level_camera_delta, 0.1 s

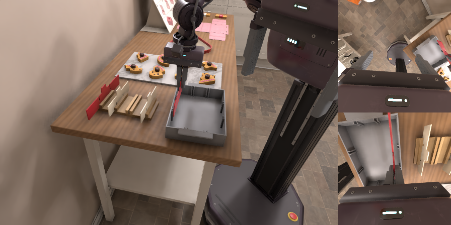R 54 368 607, -1 100 0, -98 -1 20, 3. L 168 163 276, 0 100 0, -53 0 85, 110. Base. Camera 493, 3 63 78, 100 -4 0

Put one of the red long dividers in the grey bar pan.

R550505491500498499498 L500500500500500500500 B500500500
